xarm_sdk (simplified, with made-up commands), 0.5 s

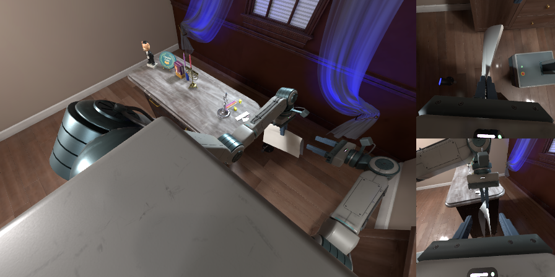R 659 -95 1031, 16 89 -42, 98 -17 0, 61. L 680 34 957, -8 -42 -91, -98 18 0, 2. Camera 105 45 1594, 37 35 -86, 68 -73 0
right.set_servo_cartesian([658.5, -95.0, 1030.8, -179.8, -65.1, 79.8])
right.set_gripper_position(474)
left.set_servo_cartesian([679.8, 34.1, 956.8, -180.0, -25.0, -100.3])
left.set_gripper_position(13)

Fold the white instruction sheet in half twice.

right.set_servo_cartesian([658.5, -95.3, 1045.2, -179.8, -65.1, 79.8])
left.set_servo_cartesian([679.9, 33.6, 970.7, -180.0, -25.0, -100.4])
left.set_gripper_position(0)
